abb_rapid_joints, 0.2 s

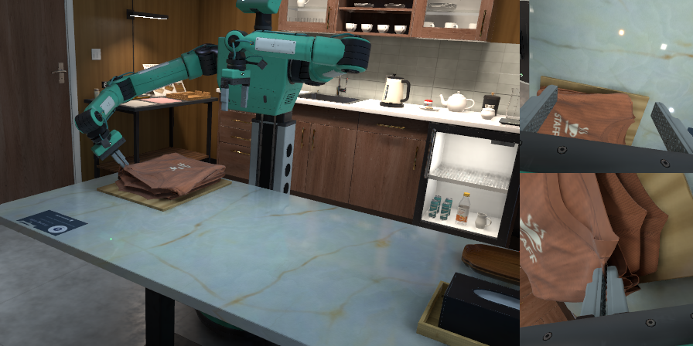R joints 63 41 -75 71 -79 102 -35, 571 -290 860, -53 25 -81, 73 -35 -59, 4. L joints 103 39 -90 117 102 -92 -14, 486 124 1119, 0 0 -100, 100 -4 0, 110. Torso joints 679. Base. Camera 1822 878 1338, -86 -42 -28, -45 89 6
T_ROB_R: MoveAbsJ [62.6,41.4,-74.9,71.4,-79.1,101.7,-35.0], vmax, fine, tool0;
T_ROB_R: g_MoveTo 3.6;
T_ROB_L: MoveAbsJ [102.7,38.5,-90.4,117.0,101.8,-92.0,-13.8], vmax, fine, tool0;
T_ROB_L: g_MoveTo 110.0;
Set_torso [678.9];
Set_base [0.0,0.0,0.0];

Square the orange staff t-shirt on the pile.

T_ROB_R: MoveAbsJ [63.5,45.0,-74.0,81.1,-81.0,98.2,-27.1], vmax, fine, tool0;
T_ROB_R: g_MoveTo 0.0;
Set_base [0.0,0.1,0.0];
